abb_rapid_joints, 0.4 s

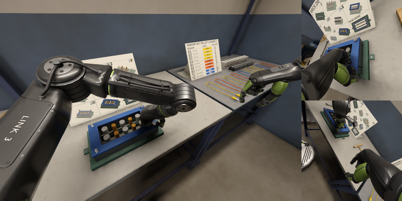R joints 100 77 -67 97 119 -92 -32, 401 -357 201, 0 0 -100, 50 87 0, 19, tips 15 23 124, 15 71 126, 7 43 74, -10 40 66, -21 40 60. L joints 109 0 -101 97 91 -110 152, 411 -9 65, 0 0 -100, -51 -86 0, 13, tips 22 -26 107, 18 -65 108, 6 -43 74, -10 -40 66, -21 -39 59. Torso joints 308. Base. Camera 109 -3 439, 78 0 -62, 0 -100 0
T_ROB_R: MoveAbsJ [100.3,77.4,-67.0,96.7,118.7,-91.8,-31.8], vmax, fine, tool0;
T_ROB_R: g_MoveTo 18.8;
T_ROB_R: Set_thumb [15.4,23.1,124.2];
T_ROB_R: Set_index [15.3,70.6,125.7];
T_ROB_R: Set_middle [6.7,43.2,73.9];
T_ROB_R: Set_ring [-10.2,40.4,65.8];
T_ROB_R: Set_little [-21.3,39.5,59.6];
T_ROB_L: MoveAbsJ [109.3,0.0,-100.6,97.1,91.2,-110.4,151.6], vmax, fine, tool0;
T_ROB_L: g_MoveTo 12.9;
T_ROB_L: Set_thumb [21.9,-26.2,107.4];
T_ROB_L: Set_index [17.7,-64.7,107.8];
T_ROB_L: Set_middle [6.4,-43.5,73.8];
T_ROB_L: Set_ring [-10.1,-39.9,65.9];
T_ROB_L: Set_little [-21.1,-39.5,59.0];
Set_torso [307.9];
Set_base [0.0,0.0,0.0];

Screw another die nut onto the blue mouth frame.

T_ROB_R: MoveAbsJ [100.2,77.4,-67.0,96.4,118.7,-91.9,-32.0], vmax, fine, tool0;
T_ROB_R: g_MoveTo 19.2;
T_ROB_R: Set_thumb [15.2,22.6,124.2];
T_ROB_R: Set_index [15.5,70.5,124.9];
T_ROB_R: Set_middle [6.7,43.2,74.1];
T_ROB_R: Set_ring [-10.4,40.4,65.3];
T_ROB_R: Set_little [-21.0,39.6,59.7];
T_ROB_L: MoveAbsJ [109.2,-0.9,-100.0,98.1,92.3,-111.3,153.7], vmax, fine, tool0;
T_ROB_L: g_MoveTo 10.5;
T_ROB_L: Set_thumb [16.8,-29.2,106.4];
T_ROB_L: Set_index [17.7,-65.3,107.8];
T_ROB_L: Set_middle [6.4,-43.5,73.5];
T_ROB_L: Set_ring [-10.2,-40.3,65.5];
T_ROB_L: Set_little [-20.8,-39.5,59.1];
Set_base [0.0,0.2,0.0];
